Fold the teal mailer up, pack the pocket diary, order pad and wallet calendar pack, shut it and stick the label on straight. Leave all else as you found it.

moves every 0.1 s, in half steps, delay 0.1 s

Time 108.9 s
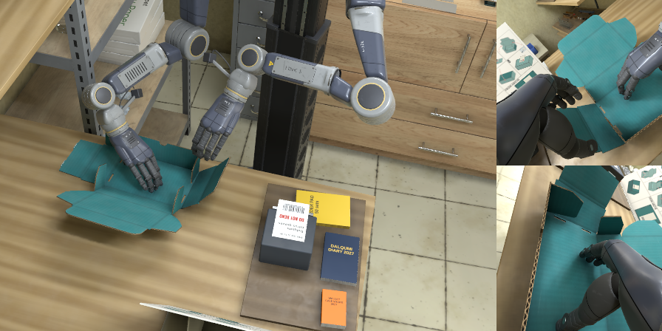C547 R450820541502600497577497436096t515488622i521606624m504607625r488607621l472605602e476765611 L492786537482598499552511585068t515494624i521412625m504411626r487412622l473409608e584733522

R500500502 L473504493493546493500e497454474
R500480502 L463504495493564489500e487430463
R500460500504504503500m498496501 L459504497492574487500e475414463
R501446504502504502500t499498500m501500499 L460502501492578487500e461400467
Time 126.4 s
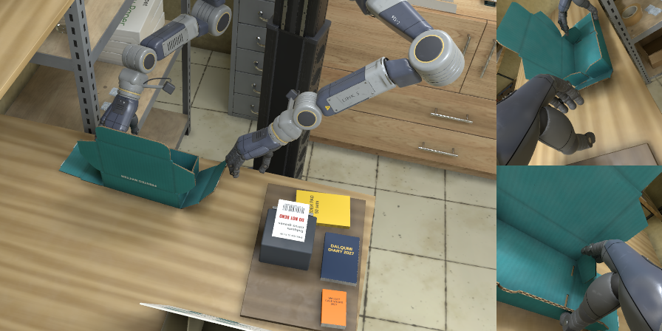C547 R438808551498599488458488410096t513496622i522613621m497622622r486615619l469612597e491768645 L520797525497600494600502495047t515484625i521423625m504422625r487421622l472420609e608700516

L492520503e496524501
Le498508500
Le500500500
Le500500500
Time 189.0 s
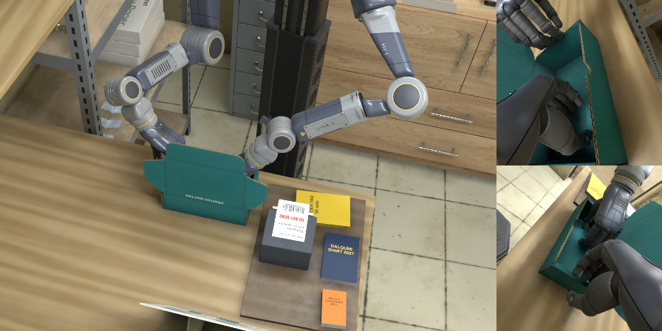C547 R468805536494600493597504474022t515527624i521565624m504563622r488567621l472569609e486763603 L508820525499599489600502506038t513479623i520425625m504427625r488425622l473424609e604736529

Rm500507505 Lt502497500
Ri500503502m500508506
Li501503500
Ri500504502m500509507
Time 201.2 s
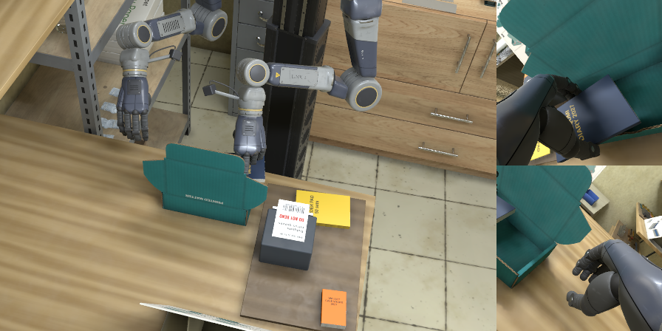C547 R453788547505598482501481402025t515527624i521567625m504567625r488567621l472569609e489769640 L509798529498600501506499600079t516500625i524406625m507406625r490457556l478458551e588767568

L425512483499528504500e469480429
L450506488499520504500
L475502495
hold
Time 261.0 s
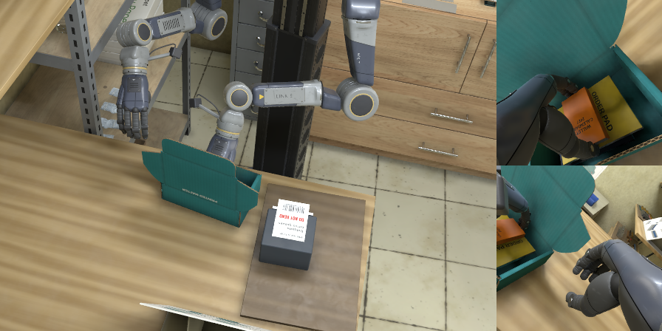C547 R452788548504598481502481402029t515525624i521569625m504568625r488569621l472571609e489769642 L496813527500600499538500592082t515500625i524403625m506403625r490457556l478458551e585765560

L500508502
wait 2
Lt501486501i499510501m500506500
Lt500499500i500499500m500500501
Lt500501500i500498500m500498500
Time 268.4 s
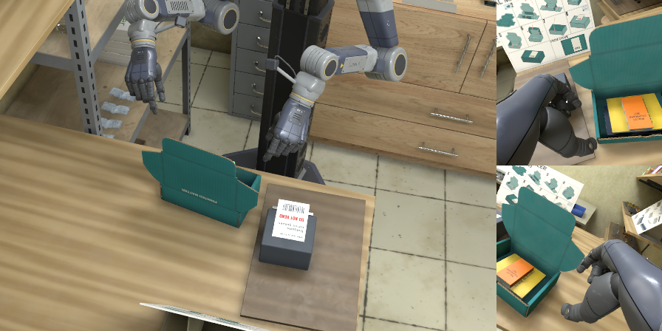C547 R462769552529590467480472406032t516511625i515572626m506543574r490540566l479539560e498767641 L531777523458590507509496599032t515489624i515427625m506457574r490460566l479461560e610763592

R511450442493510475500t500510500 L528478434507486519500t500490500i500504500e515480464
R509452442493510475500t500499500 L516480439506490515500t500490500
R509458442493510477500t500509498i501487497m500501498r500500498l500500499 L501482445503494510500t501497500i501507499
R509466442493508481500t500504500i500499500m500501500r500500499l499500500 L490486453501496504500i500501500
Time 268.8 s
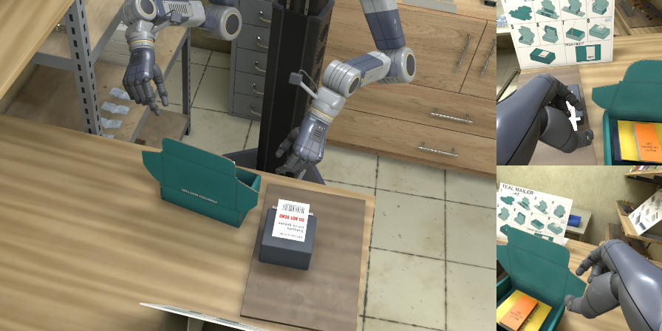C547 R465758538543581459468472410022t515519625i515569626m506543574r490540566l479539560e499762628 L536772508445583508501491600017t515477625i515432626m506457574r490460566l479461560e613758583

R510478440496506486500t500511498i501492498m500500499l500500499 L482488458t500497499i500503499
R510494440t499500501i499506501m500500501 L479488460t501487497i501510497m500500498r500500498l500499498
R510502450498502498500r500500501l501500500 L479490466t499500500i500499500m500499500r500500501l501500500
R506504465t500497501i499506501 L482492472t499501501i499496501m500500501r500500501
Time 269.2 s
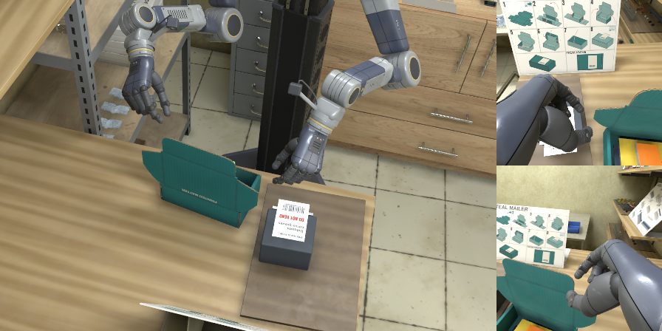C547 R468755524548576457462473411013t515526624i516565625m506543574r490540565l479539559e500757620 L532770498445583508500491600007t516470623i516440624m506457573r490460565l478461559e611753573

R504502481t500499500 L490492485r500500501l500500501
L496494497
hold
R499500504 Li500499500
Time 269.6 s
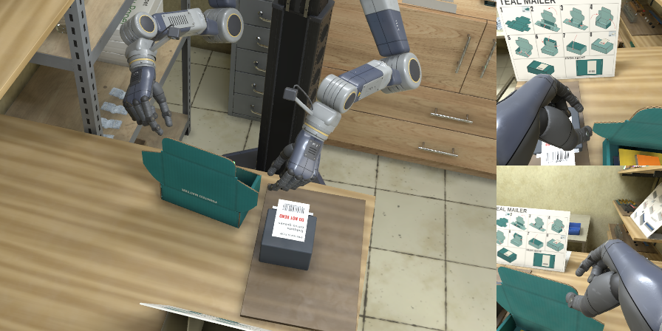C547 R468755520548576456462473412017t515524624i515569625m506544574r490540566l479539559e500756619 L530769494445583508500491600014t515474625i515434625m506457575r490460566l478461560e610752571

R498500502
hold
L499500504
R497498504 L499500506
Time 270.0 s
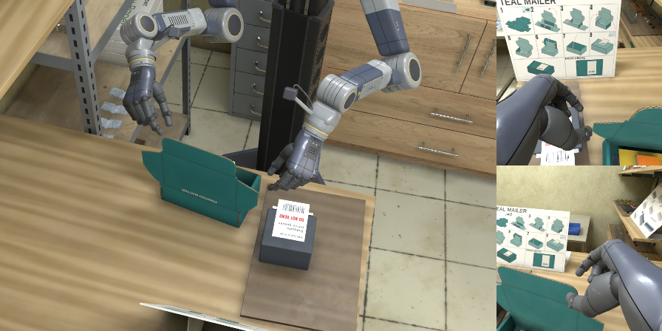C547 R468756520548576456462472412017t515524624i515569625m506544574r490540566l479539559e500756618 L530769494445583507500491600014t515474625i515433625m506457575r490460566l478461560e610752571

hold
hold
hold
R508508497e508496497 L497502504500500502500e504498498
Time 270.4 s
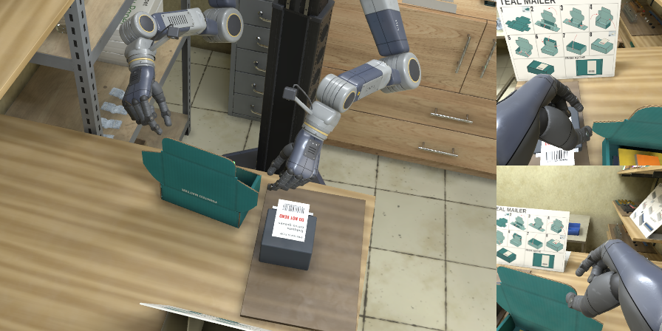C547 R468756520548576456462472412017t515524624i515569625m506544574r490540566l479539559e499756618 L530769495445583507500491600014t515474625i515433625m506457575r490460566l478461560e610752571

R513520490 L495506505
R519528488 L497508504
R521532487 L495508505498500500500
R521528487 L497504504
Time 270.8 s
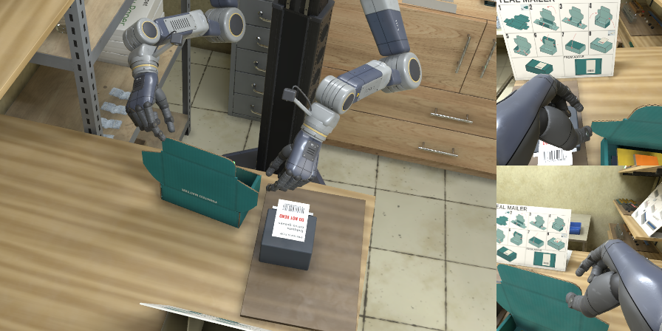C547 R471760517548576456462473412017t515524624i515569625m506544574r490540566l479539559e501757620 L529771495444582507500491600014t515474625i515433625m506457575r490460566l478461560e610753572

R515522490
R510512497
hold
hold
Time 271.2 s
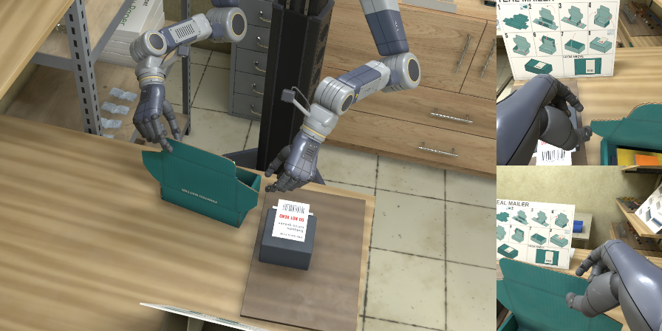C547 R474765515548576456462472412017t515524624i515569625m506544574r490540566l479539559e502757621 L529771495444582507500492600014t515474625i515433625m506457575r490460566l478461560e610753572

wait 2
R498500502t500504500i500497500
Rt500505500i500496500
Rt500505500i500496500
Rt500504500i500496500
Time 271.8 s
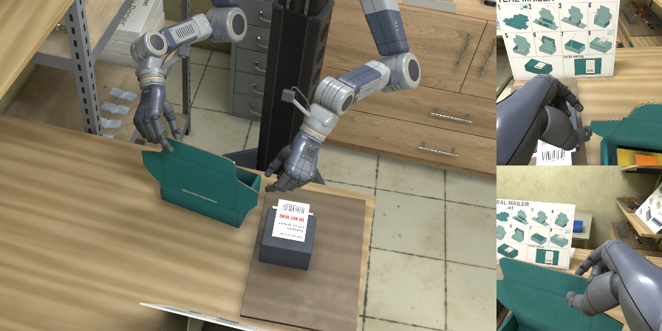C547 R474765515548576456462472412012t515528624i515566625m506544574r490540566l479539559e502757621 L529771495444582507500492600014t515474625i515433625m506457575r490460566l478461560e610753572

Rt500504500i500496500
Rt500504500i500495500
Rt500504500i500495500
Rt500504500i501495500
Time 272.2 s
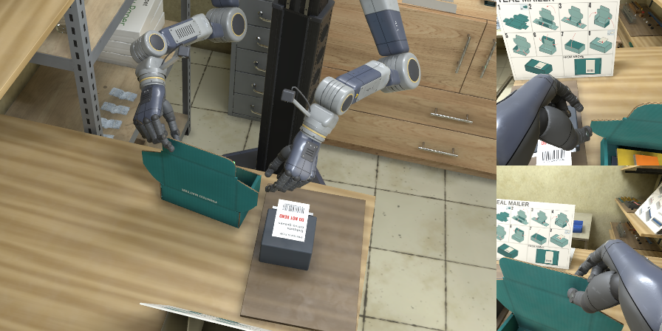C547 R474765515548576456462472412005t515533624i515561625m506544574r490540566l479539559e502757620 L529771495444582507500492600014t515474625i515433625m506457575r490460566l478461560e610753572

Rt500504500i501495500
Rt500504500i501495500
Rt500504500i500495500
Rt500504500i500495500
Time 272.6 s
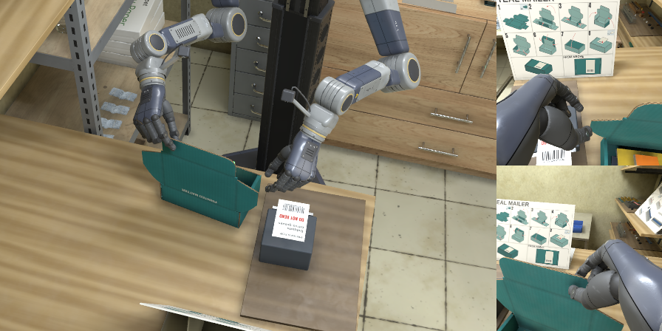C547 R474765515548576456462472412000t515537624i516555626m506544574r490540566l479539559e502757621 L529771495444582507500492600014t515474625i515433625m506457575r490460566l478461560e610753572

Rt500501500i500497500
Rt500507498i501493497m500500499r500501499l500500499
Rt501514495i503486494m500500497r500500497l500500497
Rt501518492i503484492
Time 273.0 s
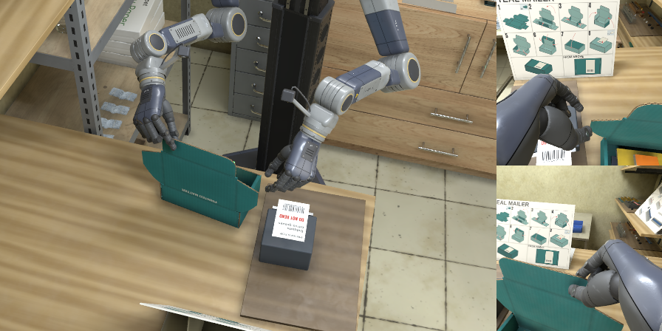C547 R474765515548576456462472412000t515538625i516553626m506544574r490540566l479539559e502757620 L529771495444582507500492600014t515474625i515433625m506457575r490460566l478461560e610753572

Rm500500497r500500497
Rt501517493i503483493m500500497r500500497l501501498
Rt501516494m500500497r500500497l501501498
R499494504m500500497r500500497l501501498
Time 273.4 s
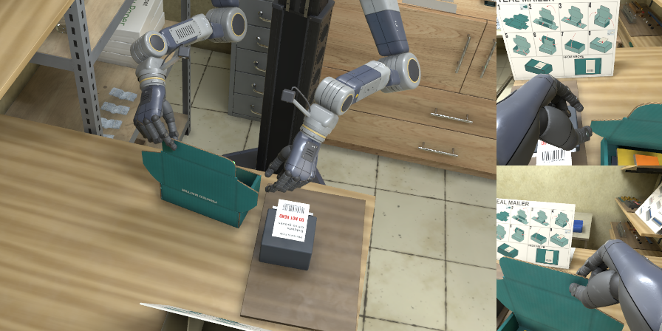C547 R474765515548576456462473412000t516539624i516552625m506544569r490540561l479540555e502757621 L529771495444582507500492600014t515474625i515433625m506457575r490460566l478461560e610753572

R499494504m500500497r500500497l500500498
hold
R499496504t501517494i503484493m500500497r500501497l500500498
hold
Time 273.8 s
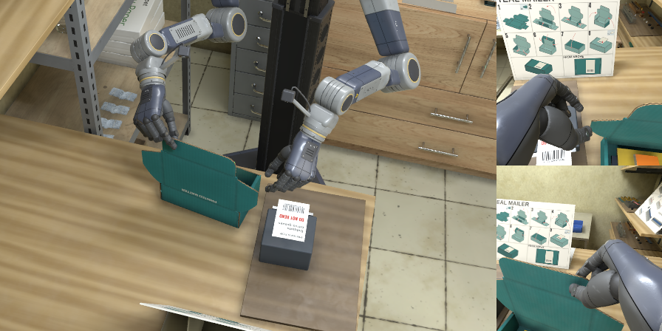C547 R474765515548576456462473412000t515539624i517552625m506544566r490540558l479540553e502757621 L529771495444582507500492600014t515474625i515433625m506457575r490460566l478461560e610753572

hold
R501498510489500506500m500501498r500501499l500501499
R506500515475500509500
R509502521464498515500
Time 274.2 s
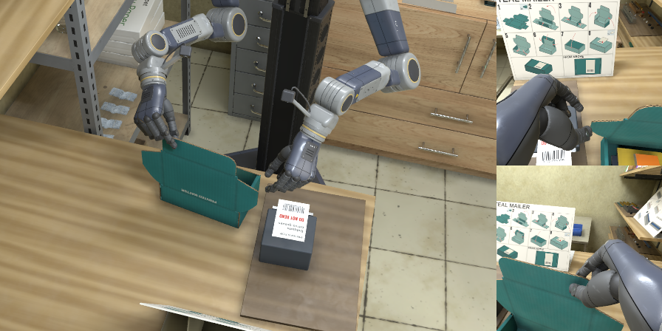C547 R474765516545573449463463415000t515539624i517552625m506545563r490541557l478541551e502760625 L529771495444582507500492600014t515474625i515433625m506457575r490460566l478461560e610753572

R509504525456498518500r499501499l500501499
R510508527454500518500
R510512527456500518500
R510518527458500518500e500514550
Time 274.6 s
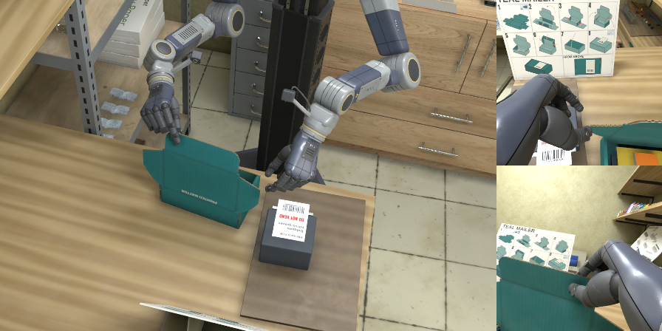C547 R476765521536559428471433432000t516539624i516553625m506545563r490542556l478542551e501767642 L529771495444582507500492600014t515474625i515433625m506457575r490460566l478461560e610753572

R509526523458500518500e508506531
R507534519458500518500
R506540515456500518500
R503542510456500520500t498512495r500501500
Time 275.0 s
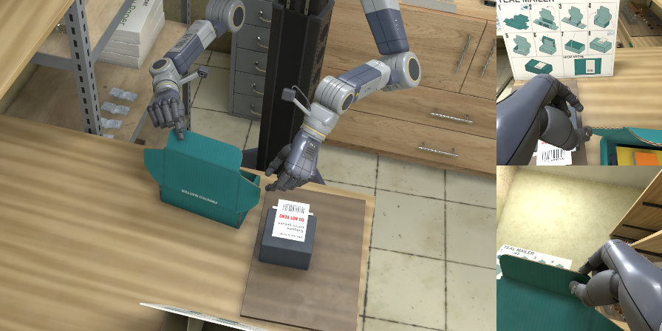C547 R478769525530537412482411457000t518544623i516556626m506545563r490542556l478542551e502767646 L529771496444582507500492600014t515474625i515433625m506457575r490460566l478461560e610753572

R501544506456502520500
R501540504462502515500t497508497i504478491
R500530502471500512500
R498516502483498508500
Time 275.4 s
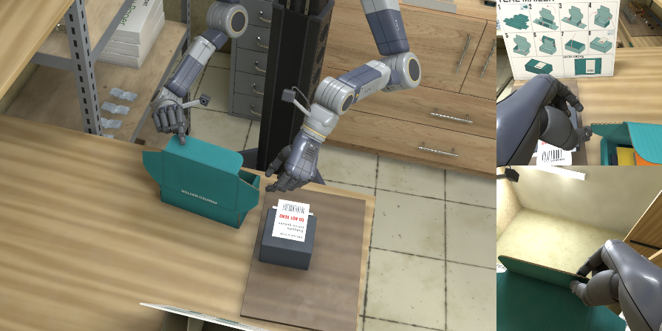C547 R478775525525513404493401485000t516543623i516556626m506545563r490543556l478542551e502764634 L529771495444582507500492600014t515474625i515433625m506457575r490460566l478461560e610753572

R499506504494498503500
hold
hold
hold
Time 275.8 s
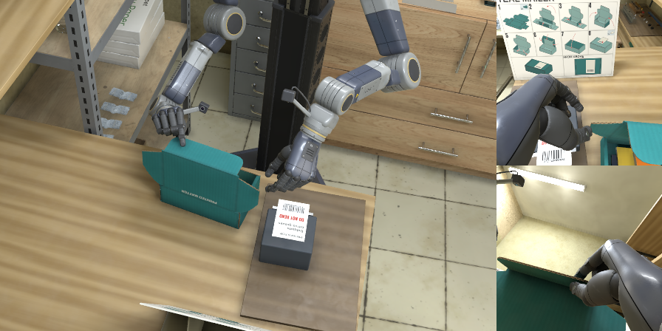C547 R478776525525511404495401488000t516542624i516555626m506545563r490543556l478542551e501764633 L529771495444582507500492600014t515474625i515433625m506457575r490460566l478461560e610753572

hold
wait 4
R498498502509498495500
R498490500523498489500
R498480498534498485500
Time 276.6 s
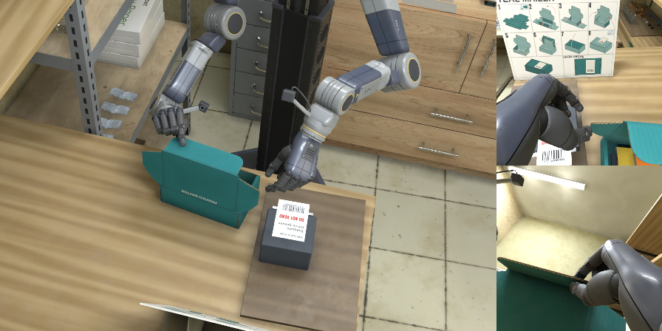C547 R478775525526515405492402483000t516542624i516555626m506545563r490543556l478542551e503765637 L529771495444582507500492600014t515474625i515433625m506457575r490460566l478461560e610753572

R498472498542500482500
R496470497538500483500
R496474497530500486500t499512495i504479491
R496484499519502491500
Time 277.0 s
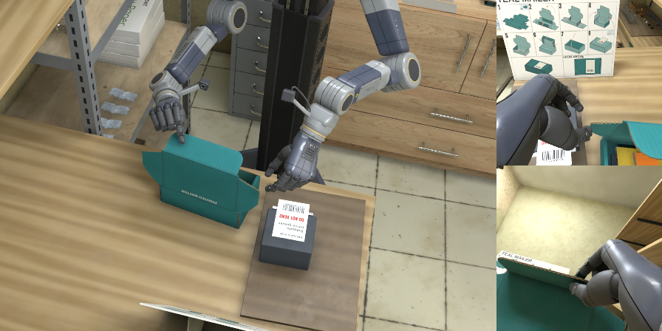C547 R478770524530538412481412456000t516541624i516554626m506545563r490543556l478542551e502768646 L529771495444582507500492600014t515474625i515433625m506457575r490460566l478461560e610753572

R498492500
hold
hold
R501498504
Rt498514495i503482492
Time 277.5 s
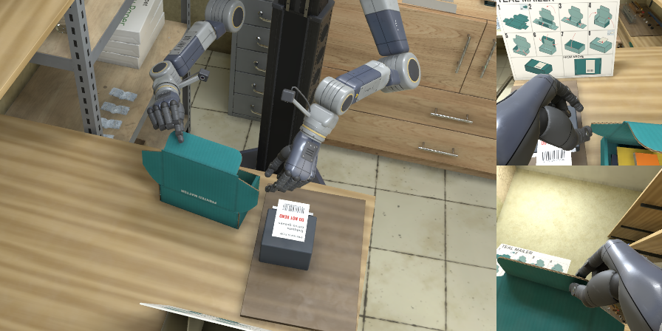C547 R477769524530542414479415451000t516540624i516552625m506545563r490543556l478542551e502768647 L529771495444582507500492600014t515474625i515433625m506457575r490460566l478461560e610753572

hold
R502500504
hold
hold
Rt499512495i500483492
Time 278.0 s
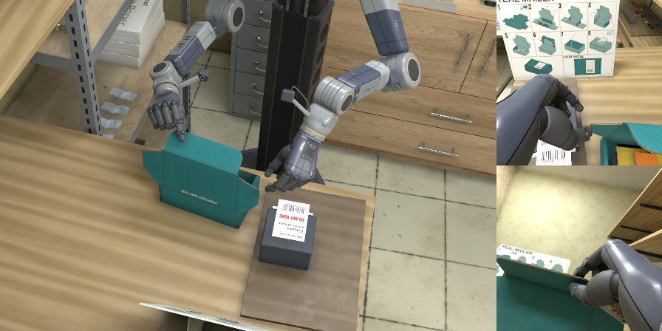C547 R477770524530542414479415451000t516540624i520553626m506545563r490543556l478542551e502768647 L529771495444582507500492600014t515474625i515433625m506457575r490460566l478461560e610753572

Rt499505498i499493497
Rt500499500i501501500
Rt501498500i503502500
Rt501497500i502503500
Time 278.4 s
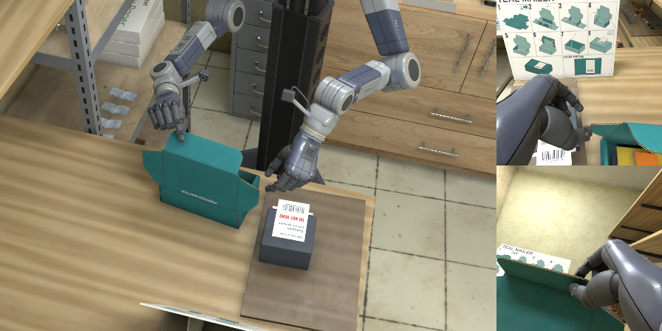C547 R477770524530542414479415451000t516539624i519555626m506545563r490543556l478542551e502768647 L529771495444582507500492600014t515474625i515433625m506457575r490460566l478461560e610753572

Rt500496500i501503500
Rt499490500i499511500m500499504r500499504l500499503
Rt499490500i497513499m500500506
Ri497509499m500500506r500498507l501498506
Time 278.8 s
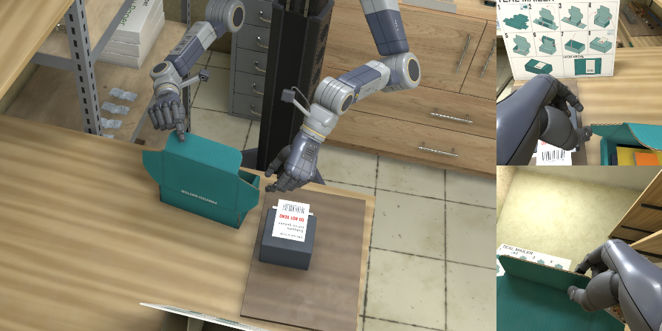C547 R478770524530542414479415451009t515530624i519564626m506544566r490542559l478541553e502768647 L529771495444582507500492600014t515474625i515433625m506457575r490460566l478461560e610753572

Ri497503500m500500506l500499504
Rm500499505r500501503l500500503
Rm500499504r500500502l500500502 L496502502
Rm500500502r500500502 L494504503
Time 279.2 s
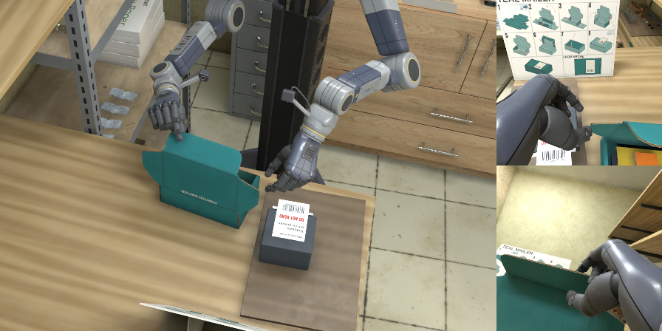C547 R478770524530542414479415451014t515527624i516568626m506543573r490542563l478540557e502768647 L529772495444582507500492600014t515474625i515433625m506457575r490460566l478461560e610753572

Ri499500500m500500501r500499503 L493510505
Rm500500501r500499501l501500501 L491514505
R496492513r500499501 L491512505
R491486527 L492508503
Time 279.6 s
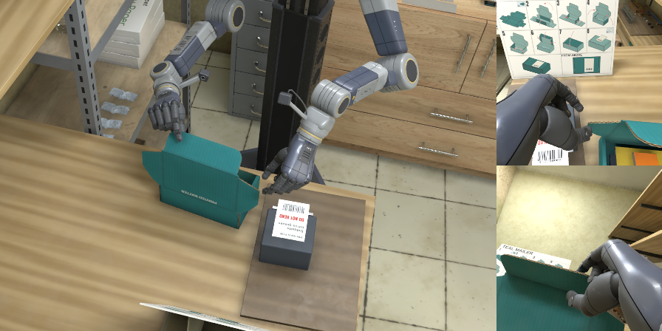C547 R477769525530542414479415451014t515527624i515568626m506543574r490540566l479540559e501768648 L527774495444582507500492600014t515474625i515433625m506457575r490460566l478461560e609754573

R485480540502500498500l500499501 L494504503
R480478547503500496500
R473482538515502488500
R465486523529506478500
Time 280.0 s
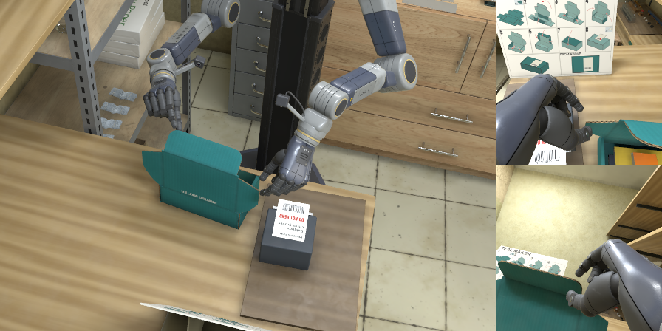C547 R473765533531545417475419447014t515527624i515568626m506543574r490540566l478539560e498769657 L526775495444582507500492600014t515474625i515433625m506457575r490460566l478461560e609754573

R457490510537510473500
R458492503541514473500
R458496501543514472500
R455502498546518470500e522486421
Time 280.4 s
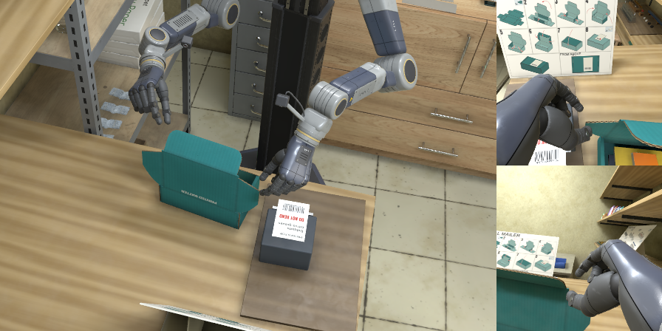C547 R464764534536562430455445429014t515527624i515568626m506543574r490540566l478539560e499768650 L526775495444582507500492600014t515474625i515433625m506457575r490460566l478461560e609754573

R453514492554522469500e524472392 L501498504
R457524481560526468500
R464536470559528472500
R474536467550524479500
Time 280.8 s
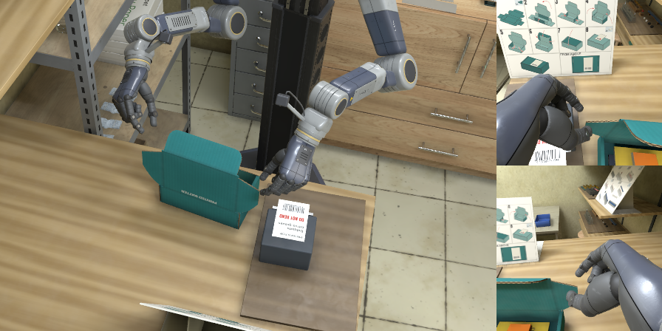C547 R455770531542577453434491426014t515527624i515568626m506543574r490540566l478539560e502760626 L526775495444582507500492600014t515474625i515433625m506457575r490460566l478461560e609754573

R483526476537516489500
R491514489522510495500
hold
R499500504
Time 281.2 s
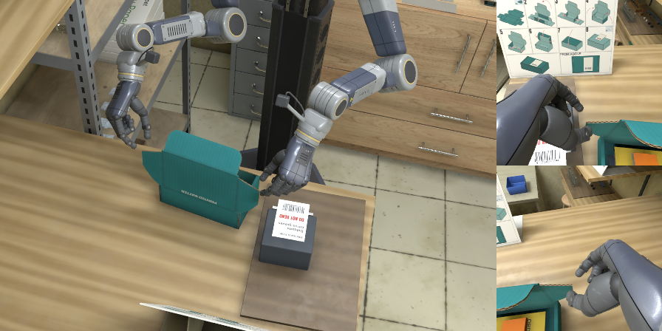C547 R453774527544582464427508432014t515527624i515568626m506543574r490540566l478539560e502755617 L526775495444582507500492600014t515474625i515433625m506457575r490460566l478461560e609754573

hold
hold
hold
hold
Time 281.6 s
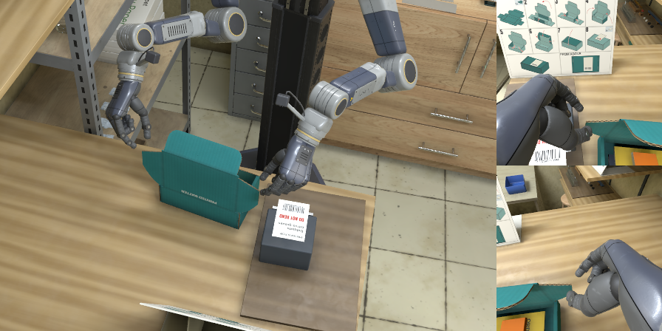C547 R453775527543583464427508432014t515527624i515568626m506543574r490540566l478539560e502755617 L526775495444582507500492600014t515474625i515433625m506457575r490460566l478461560e609754573

R500500502
R500500502
hold
R498500502
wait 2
Re488504504
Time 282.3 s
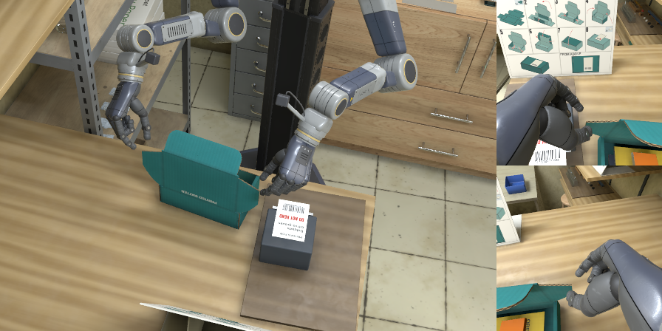C547 R453775527543583464427508432014t515527624i515568626m506543574r490540566l478539560e501755617 L526775495444582507500492600014t515474625i515433625m506457575r490460566l478461560e609754573

Re477512511
Re470514516
Re470512516
Re474510514
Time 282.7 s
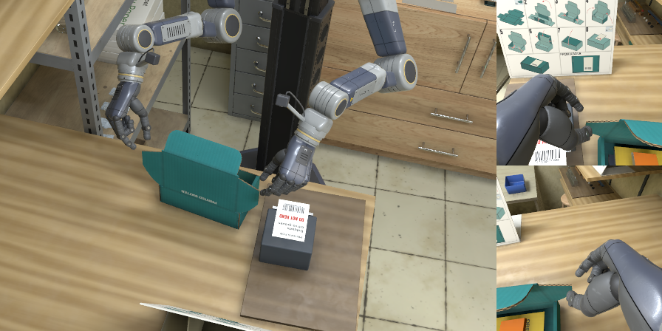C547 R453775527543583464427508432014t515527624i515568626m506543574r490540566l478539560e496758621 L526775495444582507500492600014t515474625i515433625m506457575r490460566l478461560e609754573

hold
hold
R502498502500500500500
hold
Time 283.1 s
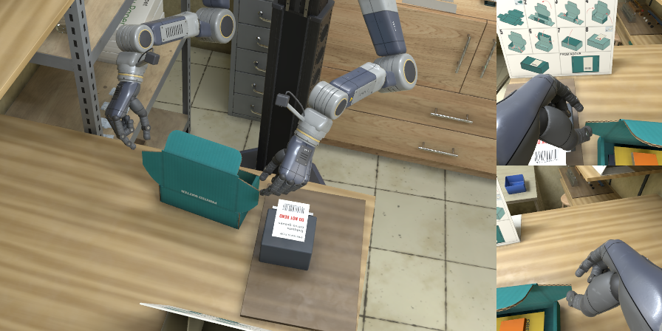C547 R452775527543583464427508432014t515527624i515568626m506543574r490540566l478539560e495759622 L526775495444582507500492600014t515474625i515433625m506457575r490460566l478461560e609754573

hold
R506510499500502500500t500501501i500498500 L491510507500496500500t501498500i500502500
R513524494498506498500t500503500i501495499 L483522510498490500500t501494499i500504499m500500499
R519534489496508499500t500501500i500498500 L477532513498488502500t501498500i500501500
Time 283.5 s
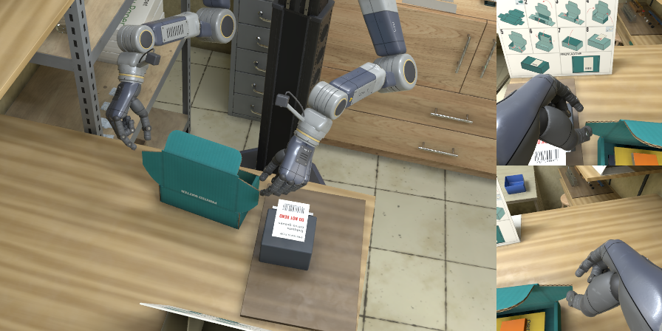C547 R454777526543583463427508433013t515527624i515567626m506543574r490540566l478539560e495760623 L525777496444582506498492600013t515473625i515434625m506457575r490460566l478461560e607755574

R521534487498510498500 L476534513499486504500
R517524492503516494500 L483526510506478503500t500502500
R508512497507526489500 L493512505514470502500
R504504499512534484500 L497504504520464501500e477494479
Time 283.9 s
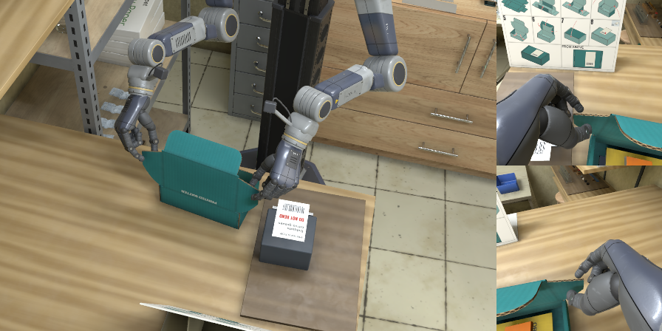C547 R457783523542581459420511441012t515528624i515566626m506543574r490540566l478539560e498760624 L521783497441581500484488598011t515472624i515435625m506457574r490460566l478461560e602759577

R504500501518540480500 L497502504526460501500
R502498504519544479500 L498498502528458500500
R502498504519544479500 L499498504529456502500
R503500506519542477500 L501498508527456503500
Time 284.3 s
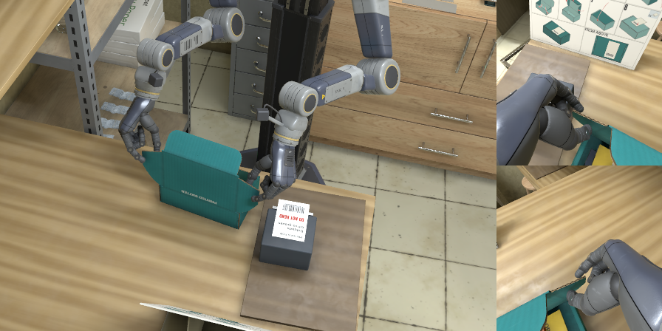C547 R458783523541580456409530471012t515528624i515566626m506543574r490540566l478539560e502756618 L520783498441581498455470584011t515472624i515434625m506457574r490460566l478461560e596756571

R503498510519542477500 L502498512527458503500
R506498511518542480500 L502498514529458502500e474482471
R508500513517542478500 L500498516529458504500
R510500515517542478500 L500498516527458505500i499501500
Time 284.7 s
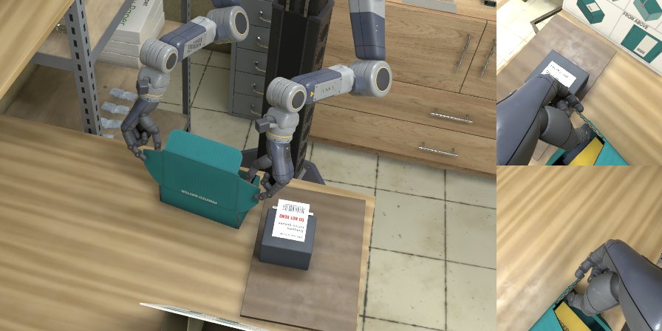C547 R459783525540580454412547506012t514528624i515566626m506543574r490540566l478539560e504750611 L521783499440580495432453557012t514472624i516434625m506457574r490460566l478461560e590753566

R510500515517544478500t501501500i500499499 L500500518527458505500t501499500
R514500514517542476500 L497500521529458504500
R516498514517540476500i499498499 L495500523529460506500i499502500
R518498512514534480500i500499500 L493498523523466505500t503499501
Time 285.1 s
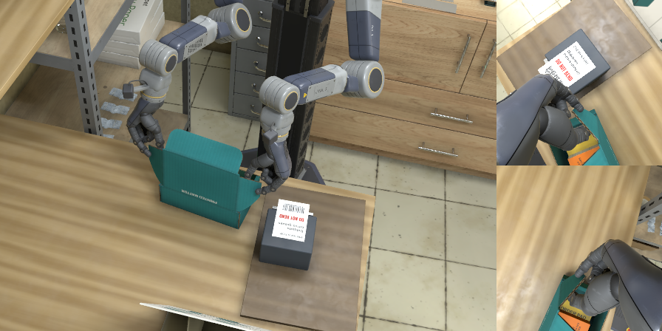C547 R462784527538579452429559539012t513528624i516566625m506543574r490540566l478539560e505744605 L521784503439579492421442521012t513472624i515434626m506457574r490460566l478461560e584752564

R521496509508524487500t503507499i501493499m500500499r500501499l501500499 L491498523516478502500t504499501
R525496509503504496500t503513497i502488497m500500497r500500497l501500497 L487496524504498499500m500500501
R527496509499484506500t503515496i502484495 L485496524494516499500t503499500i500503499
R527498507494472513500t502509498i501489497m500500497r500500497 L483498524487528496500t500500499e511504505
